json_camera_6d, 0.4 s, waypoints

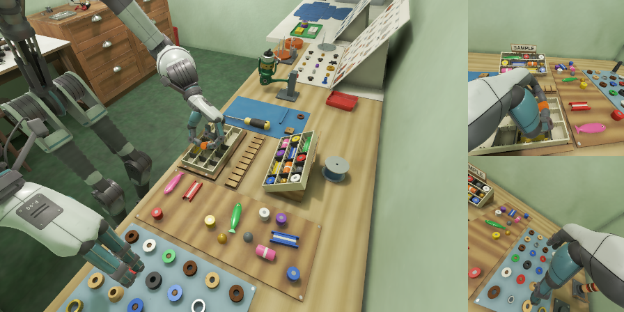R -233 168 415, 3 69 73, 89 31 -33, 119, tips 21 -14 152, 30 130 154, 6 130 155. L -93 -25 751, -13 98 18, -95 -18 25, 8, tips 24 -37 133, 27 -75 135, 9 -55 79. Base. Camera 582, -3 -69 -73
{"right": {"position": [-0.233, 0.168, 0.415], "rotation": [0.454, -0.659, 0.600, 0.891, 0.311, -0.332], "gripper": 0.119, "thumb": [0.021, -0.014, 0.152], "index": [0.030, 0.130, 0.154], "middle": [0.006, 0.130, 0.155]}, "left": {"position": [-0.093, -0.025, 0.751], "rotation": [-0.278, 0.133, -0.951, -0.951, -0.177, 0.253], "gripper": 0.008, "thumb": [0.024, -0.037, 0.133], "index": [0.027, -0.075, 0.135], "middle": [0.009, -0.055, 0.079]}, "base": [0.000, 0.000, 0.000]}

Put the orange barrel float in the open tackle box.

{"right": {"position": [-0.233, 0.169, 0.415], "rotation": [0.454, -0.659, 0.600, 0.890, 0.312, -0.332], "gripper": 0.119, "thumb": [0.021, -0.014, 0.152], "index": [0.030, 0.130, 0.154], "middle": [0.006, 0.130, 0.155]}, "left": {"position": [-0.093, -0.025, 0.754], "rotation": [-0.285, 0.103, -0.953, -0.947, -0.184, 0.264], "gripper": 0.000, "thumb": [0.024, -0.042, 0.131], "index": [0.028, -0.069, 0.133], "middle": [0.009, -0.056, 0.079]}, "base": [0.000, 0.000, 0.000]}
